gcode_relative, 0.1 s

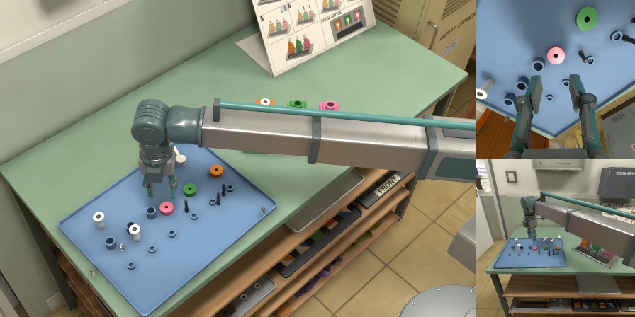R 680 570 103, 0 0 -100, -72 -70 0, 37. Base. Camera -8 992 1184, 46 -44 -77, -68 -73 1

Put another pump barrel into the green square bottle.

G91 G1 X-2.4 Y20.8 Z-2.1
